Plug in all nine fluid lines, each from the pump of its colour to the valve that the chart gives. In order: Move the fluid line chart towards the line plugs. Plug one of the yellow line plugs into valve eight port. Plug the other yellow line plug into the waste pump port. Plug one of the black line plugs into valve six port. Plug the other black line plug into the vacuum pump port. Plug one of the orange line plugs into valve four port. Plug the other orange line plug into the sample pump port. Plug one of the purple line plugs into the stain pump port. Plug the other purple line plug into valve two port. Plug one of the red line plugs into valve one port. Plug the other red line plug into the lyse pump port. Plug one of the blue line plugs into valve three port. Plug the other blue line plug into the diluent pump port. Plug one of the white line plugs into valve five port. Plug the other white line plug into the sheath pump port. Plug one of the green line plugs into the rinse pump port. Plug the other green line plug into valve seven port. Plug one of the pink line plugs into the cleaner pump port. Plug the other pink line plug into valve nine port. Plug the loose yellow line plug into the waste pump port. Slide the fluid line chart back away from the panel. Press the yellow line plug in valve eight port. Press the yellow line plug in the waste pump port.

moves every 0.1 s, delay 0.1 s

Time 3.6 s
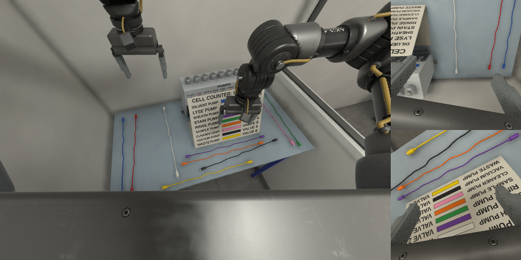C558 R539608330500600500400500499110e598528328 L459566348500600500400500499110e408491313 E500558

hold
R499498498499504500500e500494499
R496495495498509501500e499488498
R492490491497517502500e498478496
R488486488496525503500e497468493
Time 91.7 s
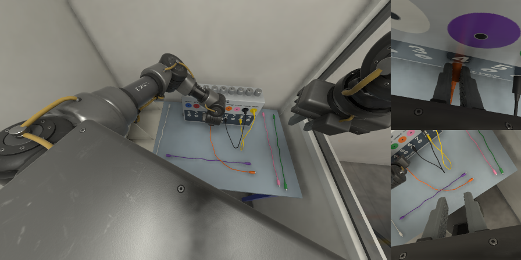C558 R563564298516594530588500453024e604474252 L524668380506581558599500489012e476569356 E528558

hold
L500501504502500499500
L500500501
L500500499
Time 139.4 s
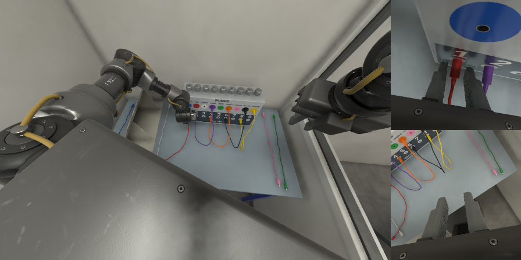C558 R563563298516594530588500453024e604474252 L488668383506582557599500490025e438568362 E528558

L494484488499497500500
L485482487496491499500
L473485484494484499500
L463491481492477499500e496493501
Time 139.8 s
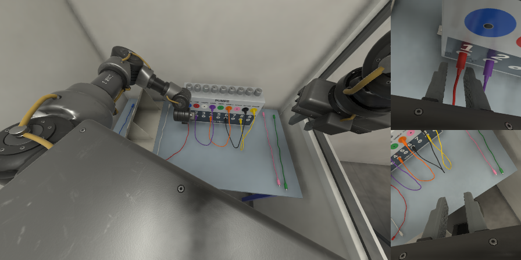C558 R563563298516594530588500453024e603474252 L485662378503584555600498497025e436566362 E528558

L456500476492472499500e500493502
L454506474492469499500e501494501
L455512469493468499500e502497501
L457516465493467498500e500500500
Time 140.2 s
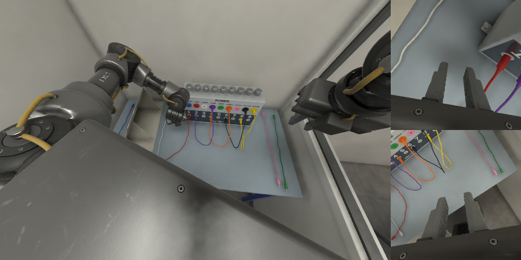C558 R563563298516594530588500453024e604474252 L468662369487589544594497534025e435564363 E528558

L460519462495466498500
L462519460496465498500
L465518458497466499500e494518495
L467517455497466500500e500512497
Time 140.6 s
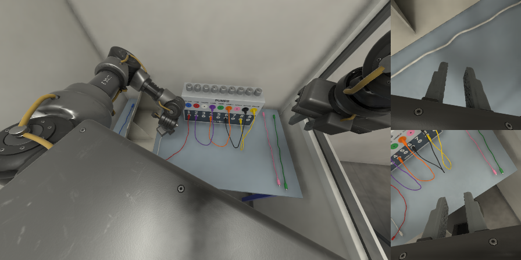C558 R563563298516594530588500453024e604474252 L453669354473592529569498572025e433567362 E528558

L469516453498466501511e501513497
L471515451498466502500e499516495
L471513449499467503500e496520493
L470510447500467505500
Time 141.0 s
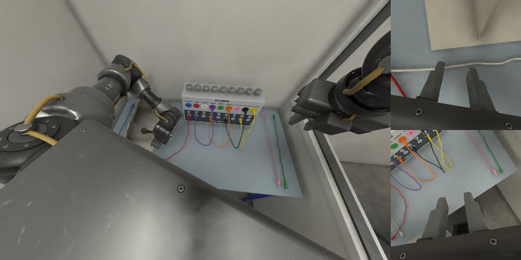C558 R563563298516594530588500453024e603474252 L441675335463592511530501595036e433573360 E528558

L471508448500469508500
L471505448500472512500e511522493
L475502455501478513500e521517496
L482500467501485511500e520513497
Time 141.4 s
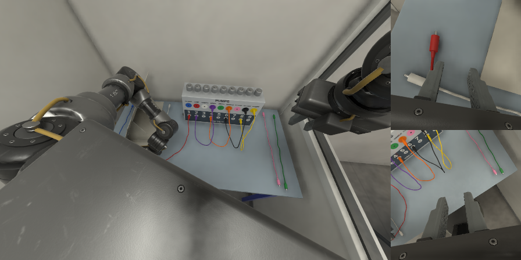C558 R563563298516594530588500453024e604474252 L430678315451587495491501600036e433581357 E528558

L490499481501491507500
L496499492
hold
hold
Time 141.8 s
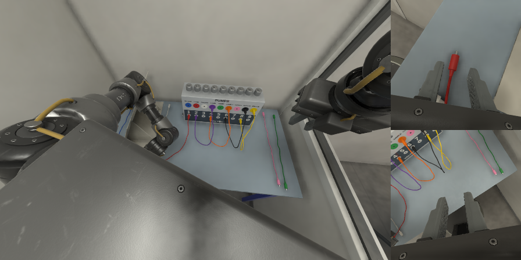C558 R563563298516594530588500453024e603474252 L425677308445583490480498598036e438585356 E528558

hold
L496505499499502501486
L491510498498503501500
L490512497498503501500
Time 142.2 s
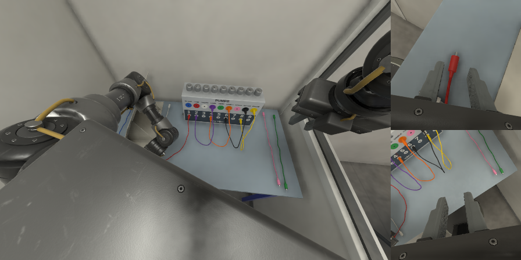C558 R563563298516594530588500453024e604474252 L425679308444582490481499598027e438586356 E528558

L492511498
L496509499
L498506500
L501503500
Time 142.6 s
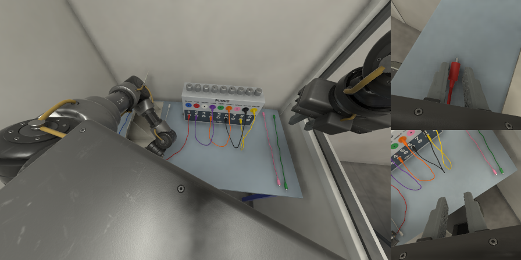C558 R563563298516594530588500453024e604474252 L422683307443582490483500599022e437589354 E528558

hold
hold
L499500500500500500492
L499500500
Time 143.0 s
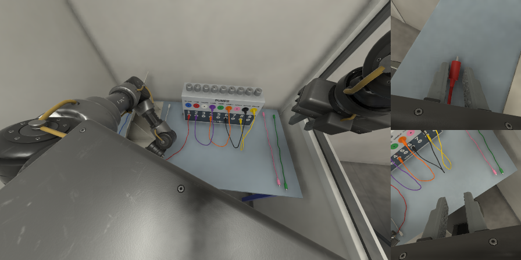C558 R563563298516594530588500453024e603474252 L422683307443582490483500599022e436589354 E528558

hold
hold
hold
L501501500
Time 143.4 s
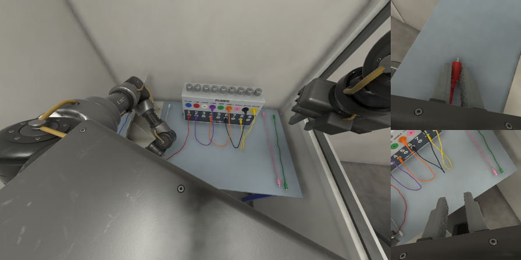C558 R563563298516594530588500453024e604474252 L422683307443582490483500599014e436589354 E528558

L500503500
L500504500
L500504500
hold
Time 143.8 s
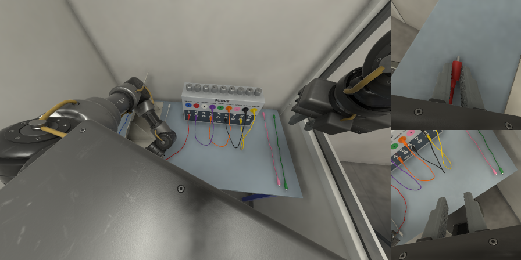C558 R563563298516594530588500453024e604474252 L422684307443582490483500599014e436590354 E528558

hold
L500502500500500500493
L500502500500500500493
L500502500500500499493
hold
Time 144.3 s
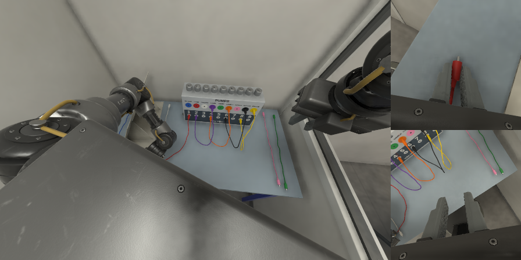C558 R563563298516594531588500453024e604474252 L422684308443581490483500599014e437590354 E528558

hold
hold
hold
hold
L503492503499505496500
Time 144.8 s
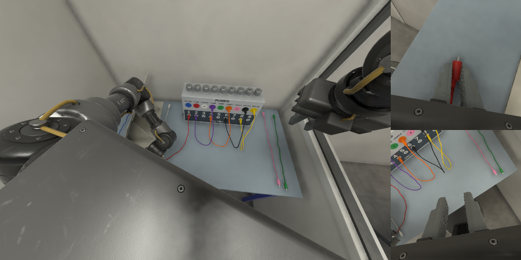C558 R563563298516594530588500453024e603474252 L422684308443582490483500599013e436590354 E528558

L507483508498511492500
L515475522497518488500
L525474534497523486500
L535477546497527487500e496461514
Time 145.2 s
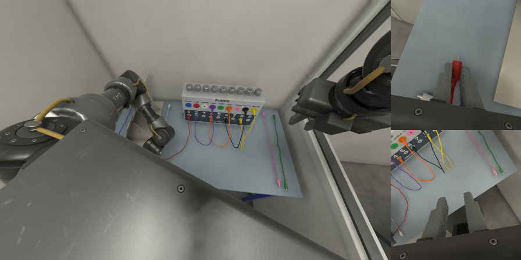C558 R563563298516594530588500453024e604474252 L426678313452588497501504600013e434584356 E528558

L540483549499528490500e505467512
L544487552500530493500e514472510
L545489551501531495500e519476508
L547488549502532497500e523479507
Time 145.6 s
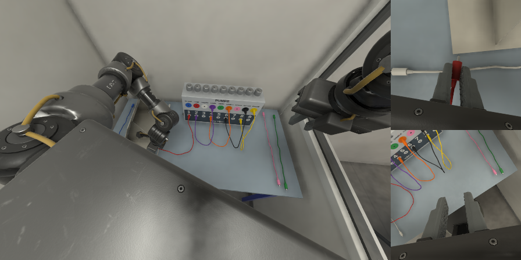C558 R563563298516594530588500453024e604474252 L442671332465593511539504592013e434571361 E528558

L547486546503533499500e524481506
L548483543503533500500e525481504
L549481541504533501500e527480503
L551478539505532502500e528480502
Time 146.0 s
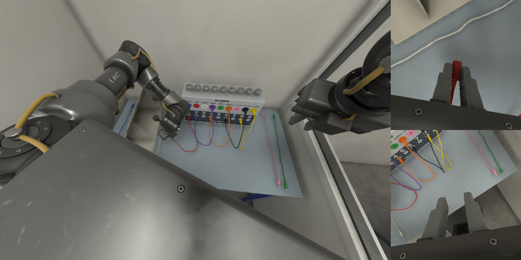C558 R563563298516594531588500453024e604474252 L460665350475593527575501566013e444563363 E528558

L552475537506532502500e528478500
L552473534506531503500
L553472533507531502500
L552471532509530502500
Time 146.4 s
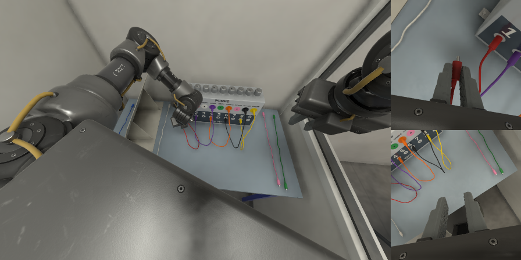C558 R563563298516594530588500453024e603474252 L481656364487590542596500529013e454554364 E528558

L549472532510529501500
L539478527509523500500
L526485522507516500500
L512493512504508500500
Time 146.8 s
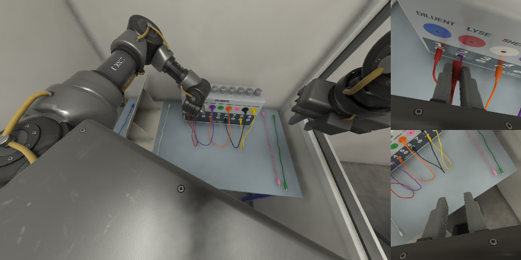C558 R563563298516594530588500453024e603474252 L498646376503584555600501494013e458547364 E528558

L504497505
hold
hold
hold
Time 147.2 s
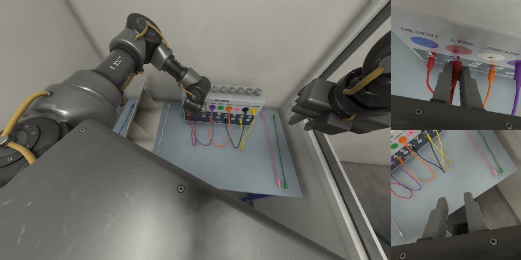C558 R563563298516594530588500453024e604474252 L500645378505582557599501489013e458546364 E528558

hold
hold
L499501499
hold
hold
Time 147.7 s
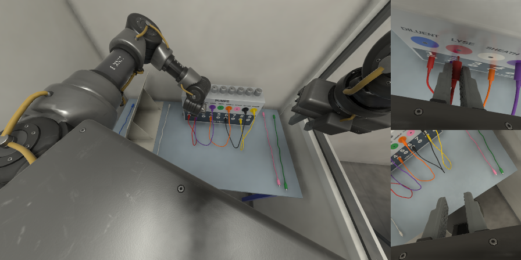C558 R563563298516594530588500453024e604474252 L500645378505582557599501489013e458546364 E528558

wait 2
L500498501
L499497503
L500496504
L500498505
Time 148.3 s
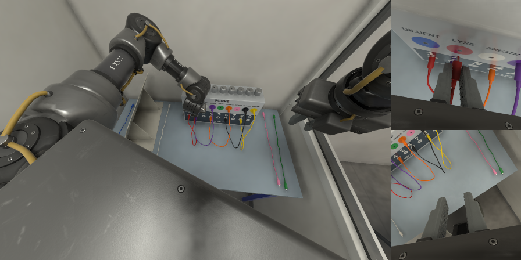C558 R563563298516594530588500453024e604474252 L500644378505582556599501489013e457546364 E528558

L501499506
L500500506
L500500506e493504501
L500500507e491506502
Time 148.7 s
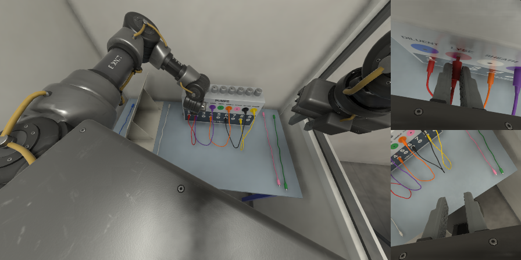C558 R563563298516594530588500453024e604474252 L500644380505582556599501489013e456545364 E528558

L501500509e490509501
L501500510501500499500e490507502
L501500511e492505501
L501500512
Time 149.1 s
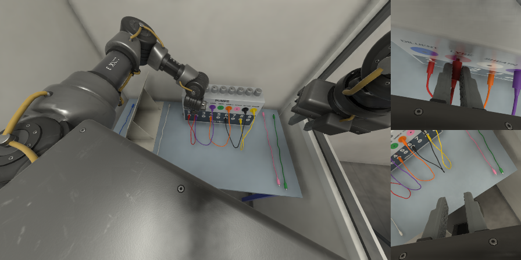C558 R563563298516594531588500453024e604474253 L500644382506583556599501489013e453548365 E528558

L501500514
L501501517
L500502503500500500500
L500501503502500500500
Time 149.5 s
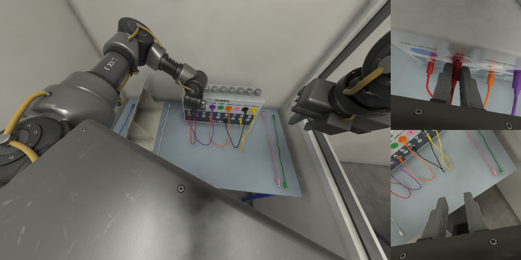C558 R563563298516594531588501453024e604474254 L500644383506584554599500489013e451548366 E528558

hold
hold
hold
hold
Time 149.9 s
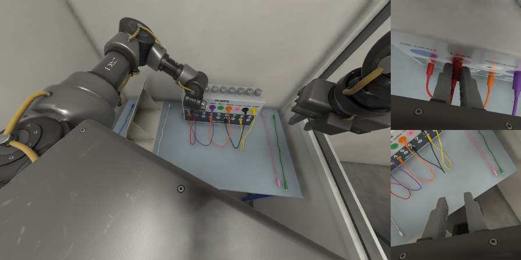C558 R563563298516594530588500453024e604474253 L500644382506583556599501489013e452548365 E528558

L501500506501499500500
L501500509
L501500512
L501500515
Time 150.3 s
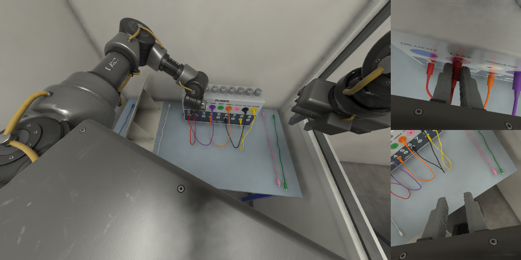C558 R563563298516594531588500453024e604474253 L500644383505583555599501489013e452548365 E528558

L501500515
hold
L501500513
L501500513503500499500
